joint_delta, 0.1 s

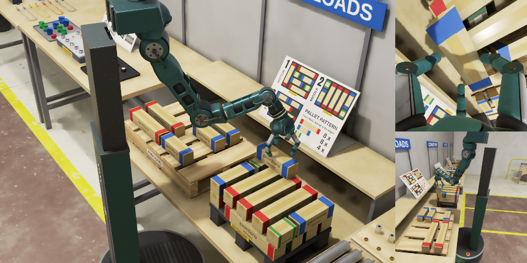R joints 16 23 90 -19 -77 -154, 534 -167 300, -1 -1 -100, -72 69 0, 88, tips 0 -53 153, 44 25 152, -46 27 153. Torso joints 767. Base. Camera -315 -1627 1520, 27 78 -56, 95 -33 -1

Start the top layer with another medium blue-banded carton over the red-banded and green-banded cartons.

R468481585485429505495t500502500i498499500m503499500 B500500500
